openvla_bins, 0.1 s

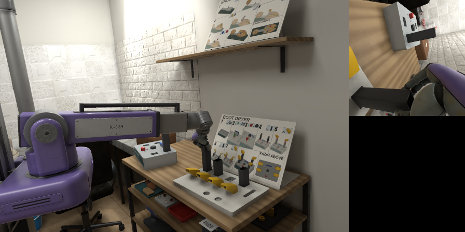R 156 158 1162, 53 70 48, -59 -10 80, 25, tips 15 26 122, 24 67 123, 6 67 123, -8 29 71, -17 30 62. Camera 529, -9 -98 -19

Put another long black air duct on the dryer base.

128 127 128 128 128 128 29 128 128 128 128 128 128 128 128 128 128 128 127 128 128 128
